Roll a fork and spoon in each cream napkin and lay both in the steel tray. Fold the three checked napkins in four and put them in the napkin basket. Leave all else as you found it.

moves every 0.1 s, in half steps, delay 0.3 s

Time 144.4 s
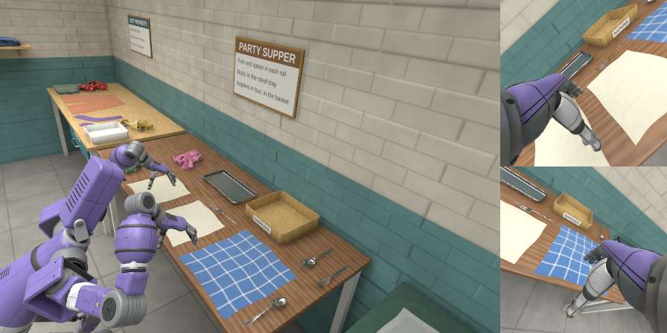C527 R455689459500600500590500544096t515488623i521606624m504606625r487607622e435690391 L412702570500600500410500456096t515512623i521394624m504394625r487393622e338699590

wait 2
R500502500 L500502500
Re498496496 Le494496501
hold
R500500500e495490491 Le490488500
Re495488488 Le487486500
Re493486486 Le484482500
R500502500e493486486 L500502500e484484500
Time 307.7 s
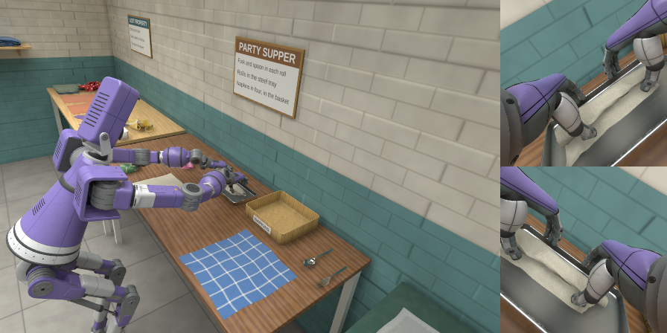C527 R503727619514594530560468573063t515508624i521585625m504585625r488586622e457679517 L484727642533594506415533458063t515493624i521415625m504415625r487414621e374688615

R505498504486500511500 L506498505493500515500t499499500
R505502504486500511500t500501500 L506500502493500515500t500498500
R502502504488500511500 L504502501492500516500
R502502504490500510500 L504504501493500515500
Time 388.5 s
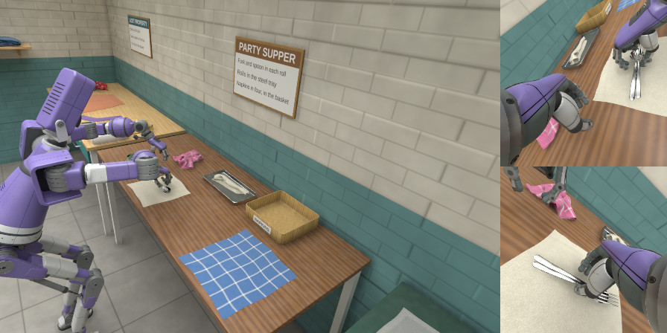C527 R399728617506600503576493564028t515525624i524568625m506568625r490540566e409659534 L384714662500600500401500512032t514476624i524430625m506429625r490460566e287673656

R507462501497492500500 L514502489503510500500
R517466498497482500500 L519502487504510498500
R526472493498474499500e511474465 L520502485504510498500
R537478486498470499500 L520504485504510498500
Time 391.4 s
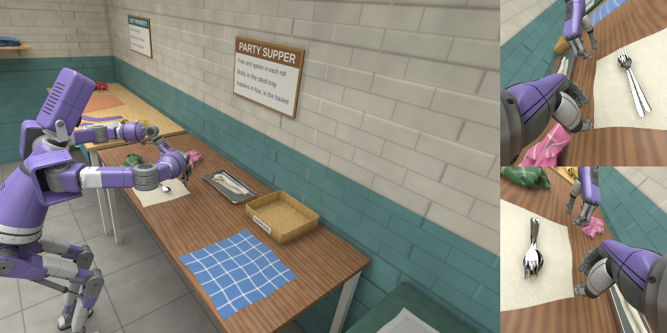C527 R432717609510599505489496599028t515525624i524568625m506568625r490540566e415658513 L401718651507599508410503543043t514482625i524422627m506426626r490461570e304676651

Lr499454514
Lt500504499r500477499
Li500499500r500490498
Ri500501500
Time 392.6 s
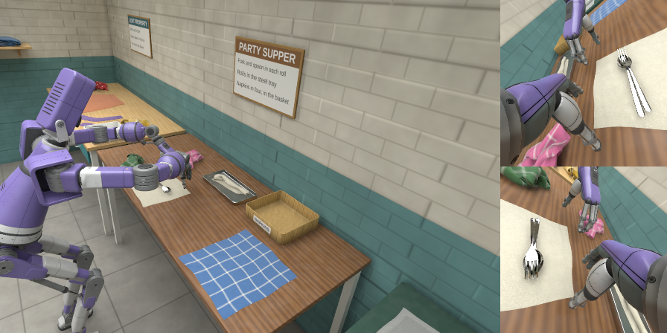C527 R432717609510599505489496599093t515493624i521603625m504598627r488578622e415658513 L401718651507599508410503543096t515512623i521395624m504394625r487394622e304676651

Rm500501500
Rt500508502i500498501m500497501r500500499 Lt500498501i500502501m500502500r500502500
R500502503500498500500t500514502i500493501m500491501r500491500 L502502501t500493501i500508501m500508500r500508500
R500504503t500516501i500488501m500488500r500488500 L503504500t500488501i500512501m500512500r500512500
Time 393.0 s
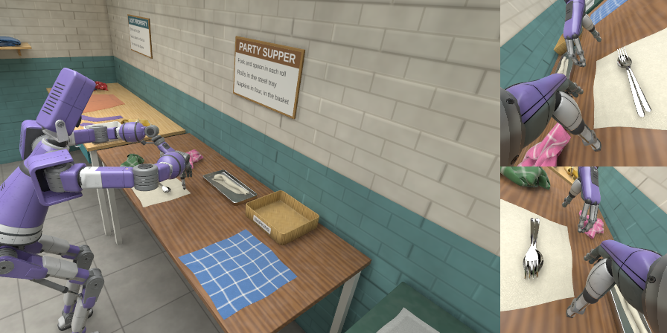C527 R432717609510599505489496599096t515488623i521605624m504606625r488605622e415658513 L401718651507599508410503543096t515512623i521395624m504394625r487394622e304676651

R500508503500496500500t500512500i500488500m500489500r500488500 L504506498501502498500t500487501i500512500m500512500r500512500
R502508501500494500500t500510500i500490500m500489500r500489500 L504508498501504498500i500511500m500512500r500512500
R503510503500494500500t500512500i500489500m500488500r500488500 L503510500500504500500i500511500m500512500r500512500
R502512504500494500500t500513500i500489500m500488500r500488500 L503510500500504500500t499497498i500511500m500512500r500512500
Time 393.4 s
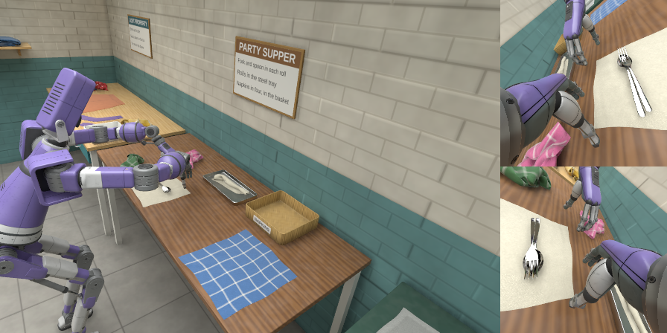C527 R432718610510599505487496599074t515505624i521593626m504594625r488593622e415658514 L401719651507599508410503544079t515501626i521408626m504406625r488406622e305676651

R502512504500492500500i500489500m500488500r500489500 L506512499t499491499i500511500m500512500r500512500
R502512504500492500500t500502500i500496500m500495500r500495500 L506512499500504500500t500489500i500505500m500505500r500505500
R500512503498494499500t500502500i500495500m500494500r500496500 L504512498t500488500i500505500m500505500r500505500
R500512503500494500500i500497499m500499499r500498500 L504512498500504500500t500499500m500501500
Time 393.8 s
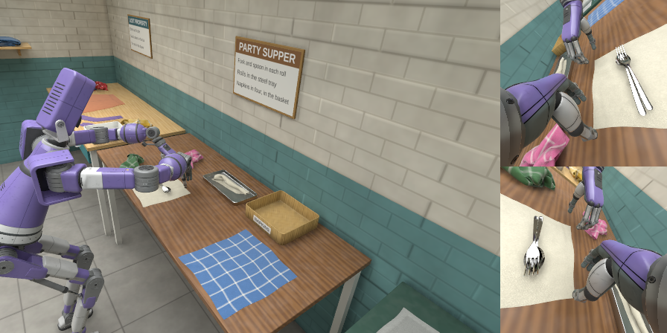C527 R433720611510599505482496598046t515518625i521579626m504579626r488577622e414661515 L402721651508599508411503546056t515493624i521422626m504421625r488421622e306677650

R502512504500492500500t500500499i500498500m500498500 L504512498t500496499i500506499m500504499
R503514503500492500500t500502500i500498500m500499500 L506512499498504499500t500497500i500501500m500502500
R502514501500494500500t501506499i500496500m500497500 L506512499t500495500
R502514501500494500500t500501500i500499500m500499500 L506514499501504498500i500501500
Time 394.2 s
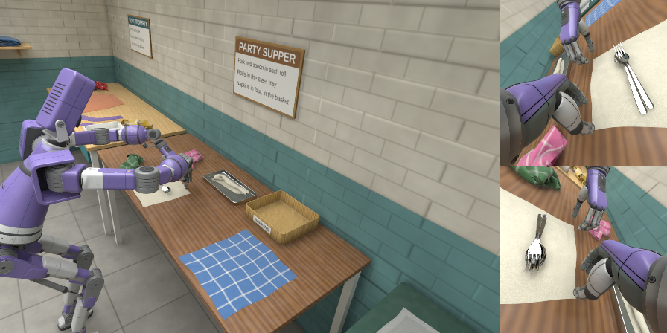C527 R433723611510599506477497597040t515520624i521574625m504575625r488574622e414663517 L403723651508599508413503548043t515485624i521427625m504425625r488426622e307678649

R502512504500492500500 L505514497t500499500i500499500
R502514504500492500500 L504514498500504500500t500499500
R502514501500494500500 L503514500
R502514501500496500500t500499500 L503514500500502500500
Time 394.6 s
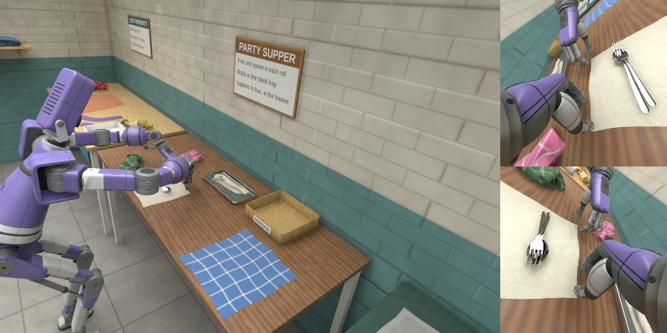C527 R433726612509599506472497596036t515522624i521573625m504573625r488574622e414666519 L404726650509599507414504551038t515480624i521428625m504427625r488426622e309680648

R500516500500496500500 L503514500500502500500
R500516500 L500514500
R500512500e499498502 L500512500
R500506500 L500508500
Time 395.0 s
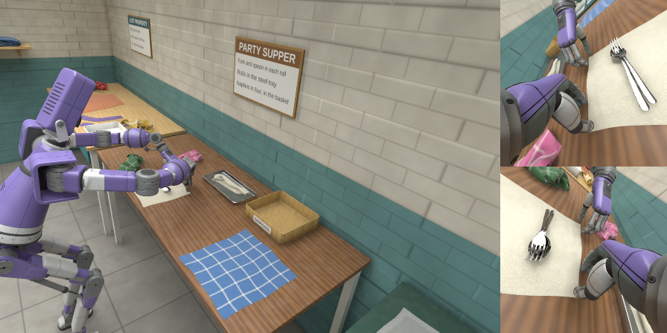C527 R434729612509599506468497595038t515521624i521573625m504573625r488574622e413668520 L405729650509599507415504552038t515480624i521427625m504427625r488426622e310681647

R500504500 L500504500
hold
hold
R500500500
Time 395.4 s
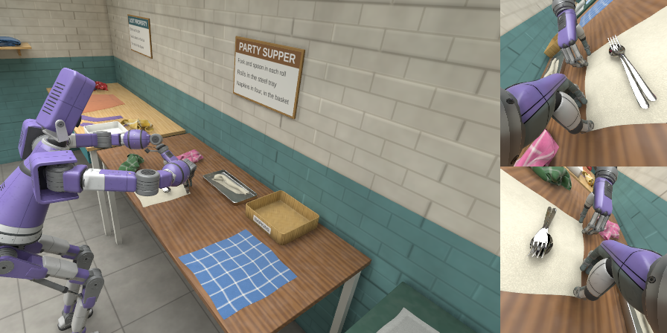C527 R434731612509599506468497595038t515520624i521573625m504573625r488574622e413668521 L405731650509599507415504553038t515480624i521427625m504427625r488426622e310682646

R498502499 L498504499
R498504499 L497506497
R498506499t500500501 L498508499
R500508500
R500510500 L500508500
Lt502501501
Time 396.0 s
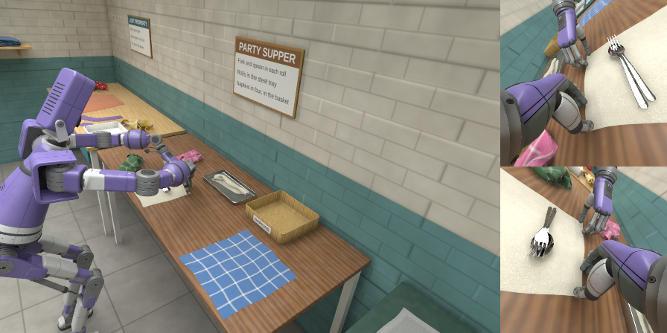C527 R433731612509599506468497595037t514521624i521573625m504573625r488574622e413668520 L404731650509599507415504552037t514479624i521427625m504427625r488426622e310682647

Rt502499500
hold
Rt501503500i500498500m500498500r500497500 Lt502498500i500503500m500502500r500502500
R499508502t501505500i500495500m500495500r500495500 L501510498t501495500i500505500m500505500r500505500
R499508504i500495500r500495500 L504508498i500506500r500505500
R498508509t501506500i500495500m500495500r500495500 L505508497t501494500i500506500m500505500r500505500
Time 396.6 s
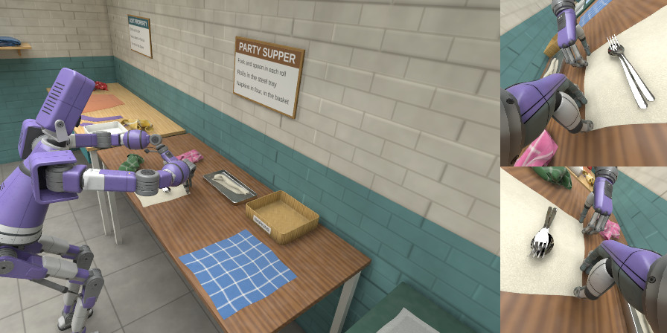C527 R433731612509599506468497595038t514521624i521573625m504573625r488574622e413668521 L404731650509599507415504552037t514479625i521427625m504427625r488426622e310682646

R498508509t501506500i500495500m500495500r500495500 L508508496t501494500i500506500m500505500r500505500
R498508509t501506500i500495500m500495500r500495500 L507508495t501493500i500506500m500505500r500505500
R498508506t501507500i500495500m500495500r500495500 L507508495t501493500i500506500m500505500r500505500
R496508507t501508500i500494500m500495500r500495500 L507510495t501493500i500506500m500505500r500505500
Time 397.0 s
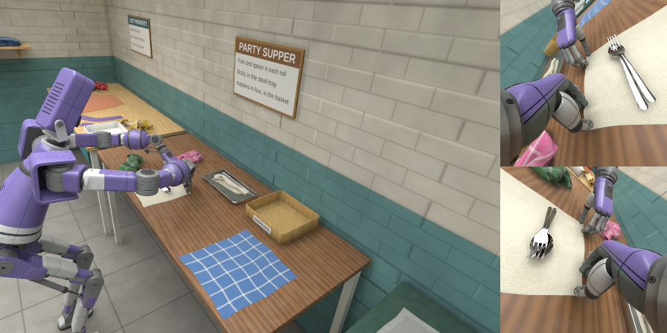C527 R433731613509599506468497595029t514523625i521567625m504567625r488567622e413668522 L405731650509599507415503552028t514477625i521434626m504433625r488433622e311682646

R498508509t501508499i500494500m500495500r500495500 L508508496t502492499i500506500m500505500r500505500
R498508509t502509499i500494500m500495500r500494500 L508508496t502491499i500506500m500505500r500505500
R498508509t501508499i500494500m500495500r500494500 L507508495t501492499i500506500m500505500r500505500
R498508509i500494500m500495500r500494500 L507508495t501494500i500507499m500505500r500505500
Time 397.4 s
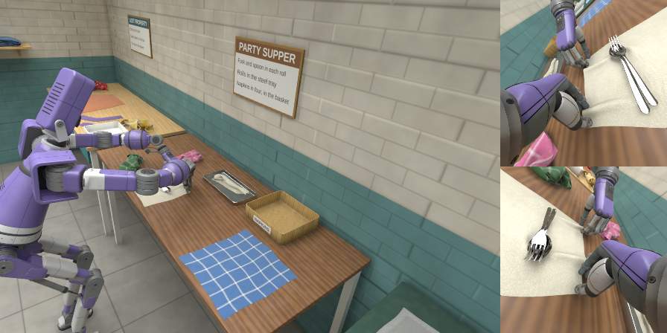C527 R432731614509599506468497595018t514528625i521560626m504560625r488561622e412669523 L406731649509599507415504552017t513473625i521442626m504439625r488439622e312682646

R498508506t501506500i500494500m500495500r500494500 L505508497t501495500i500506499m500505500r500506500
R499508504t501505500i500494499m500495500r500494500 L505508497t501494500i500505499m500505500r500506500
Rt501506500m500494500r500495499 L505508497t501493499m500505499r500506500
Rt501508499m500495499 Lt501491499m500505500
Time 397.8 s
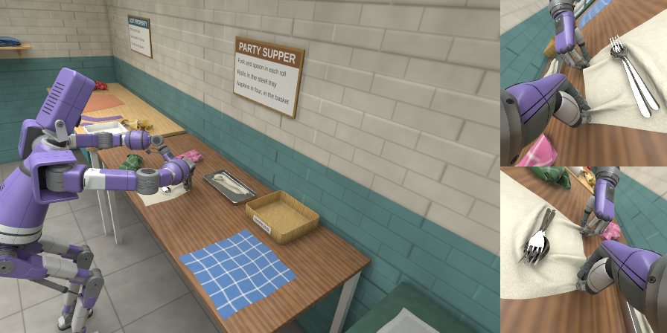C527 R432731616509599506468497595004t514535624i521552626m504554626r488553622e412669524 L407731648509599507415504552002t514465625i521450625m504446626r488445622e313682645

Rt501509499 L503510500t501492499m499500500
Rt501509499 L503510500t502486496i499506498m500502499
Rt501509499 Lt503478492i499511495m500505497r500501500
Rt502508497 Lt504472489i498514494m501506497
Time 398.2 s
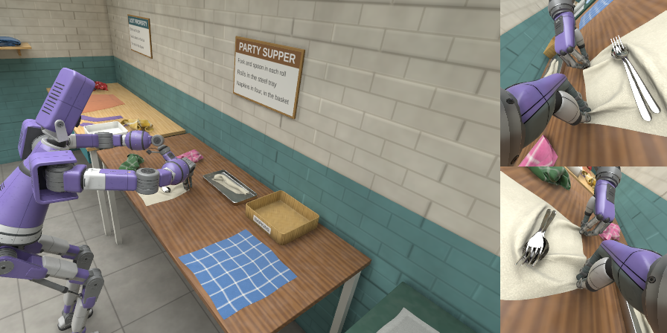C527 R432731616509599506468497595000t514538625i521548625m504548625r488547621e412669524 L408731648509599507415504552000t514464626i521451625m504451626r487452622e313682645

Rt502516494i499492497m500496498
Rt503523490i499488495m500494497 Lt505475490
R499506502t504524489i498487494m500493496 L501506498m500506497
R500500500t504522491m501494497 L501500498
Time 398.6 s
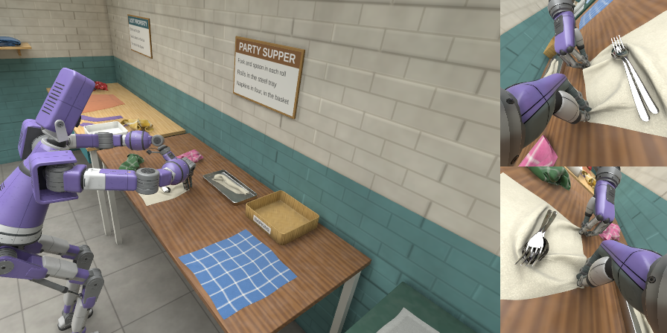C527 R432731616509599506468497595000t514540625i521549625m504548625r488547621e412669524 L408731648509599507415504552000t513460625i524452625m504451625r487453622e313682645

R500492500i499487494 L500492500
R498482499 L498482499
R495476496 L495474496
R495474493t505522490 L494472495t504478491i495511495
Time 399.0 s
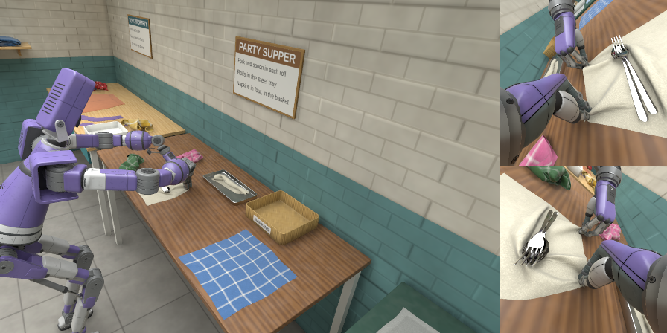C527 R432731616509599506468497595000t512543624i517550625m504548626r488547621e412669524 L408731648509599507415504552000t513460625i524453625m504451625r487453622e313682645

R492474494 L492472494t504484494i496508497m500504498
R491476492 L489474491t504488496i498507497m500503498
R488478490t503506499i503497499m500500499r500504500 L488478490
R488482490t503507499i503496499 L486480489m501504498
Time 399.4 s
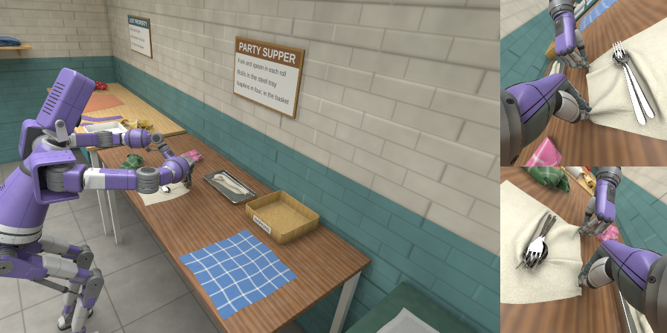C527 R431726615509599506468497595000t512543624i517550625m505548626r488547621e413666522 L407726647509599507415504552000t510460625i520451625m504450626r487453622e311680646

R488484493t503507498 L486484489
R491490492t501502499i501498499m499500499 L488490493
R494494495t501499499i501499499m499501499 L494494495
R497498497t501500499 L498498496
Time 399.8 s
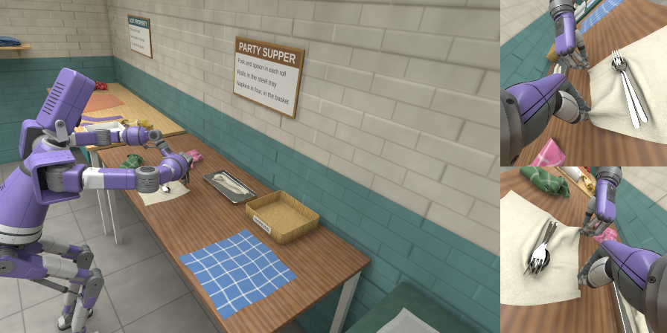C527 R428722614509599506468497595000t514544625i521552626m504550626r488551621e414663518 L405721644509599507415504553000t511460624i521451625m504449626r487453622e308679648

Rt501503499i500497499m500499500
Rt501504499
hold
Rt501502499i499499499m500500499r500501501
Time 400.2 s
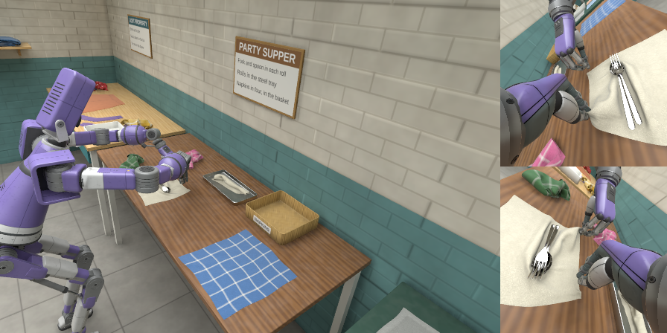C527 R427720613509599506468497595000t514543624i522552626m503551625r488551621e414663517 L403720643509599507415504553000t511460624i521451625m504449626r487453622e307678649

R502502501500498503500t501493501i500507501m500508501r499509501
R505504504500494503500t501481501i501516502m500516501r499518501 L500502500
R505506507499490502500t501478500i501521500m501517500r500520500 L502504501
R506508508497488500500t500483500i499515499m501512499 L502506501
R506510508497486500500i499509498m500510499r501507499 L502506501
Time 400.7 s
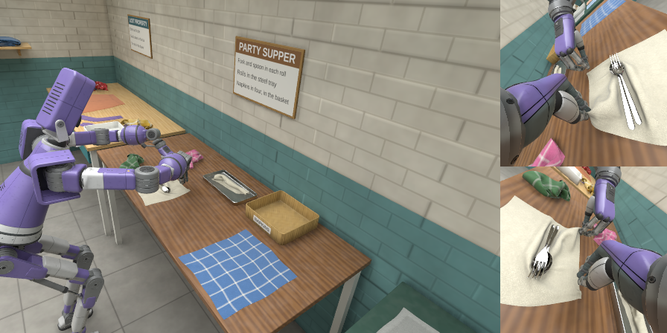C527 R428721613508599507467496594008t515536625i522559627m503558626r487560622e414664518 L403720643509599507415504553000t511460624i521451625m504449626r487453622e307679649

R506512508497486503500m500506500 L502506501502500501500
R506512508497484503500i500501500 L502508501
R506512508499484502500 L502506501
R505512507499486502500 L502506501
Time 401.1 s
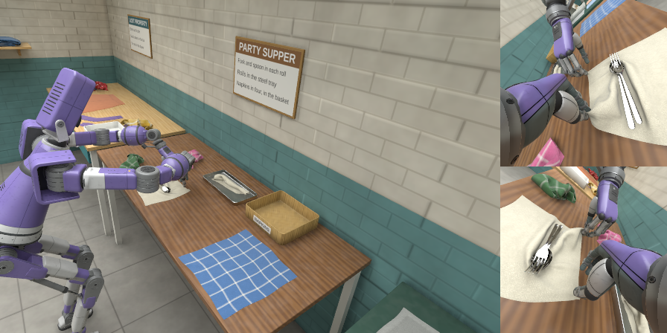C527 R429723614506600505458498591040t515519625i521575625m504573625r488574621e412666524 L404721644508599507415503552000t511460624i521451625m504449626r487453622e308679649

R506514505497486500500 L502506501
R506514505497486500500 L502508501
R503516505497486500500 L502508501
R500520503497490500500 L502508501
